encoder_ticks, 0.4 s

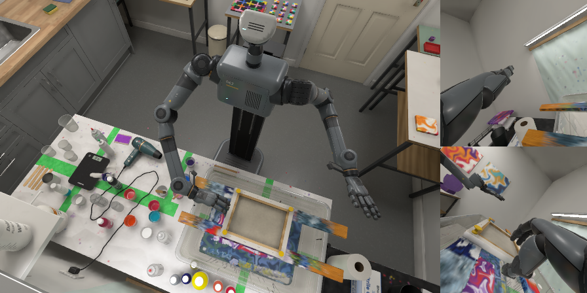R joints 51 32 -70 64 -23 46 73, 562 91 274, -1 63 -77, 0 77 63, 55, tips 17 11 124, 27 82 125, 6 83 125, -16 82 121. L joints -46 29 33 110 -53 2 120, 363 611 356, 73 17 -67, -49 -55 -67, 28, tips 58 -103 74, 33 -143 97, 6 -153 101, -22 -144 97. Torso joints 801. Base. Camera 804 178 1365, -42 -18 -89, -41 91 1
2624,2412,1248,2779,1786,2574,2883,55,17,11,124,27,82,125,6,83,125,-16,82,121,1522,2378,2428,3301,1440,2069,3409,28,58,-103,74,33,-143,97,6,-153,101,-22,-144,97,801,0,0,2048

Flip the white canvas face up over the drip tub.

2619,2291,1230,2645,1802,2576,2819,55,17,11,124,26,82,125,6,83,125,-16,82,121,1523,2377,2429,3300,1440,2071,3408,29,58,-103,74,33,-143,97,6,-153,101,-22,-145,97,801,0,0,2048
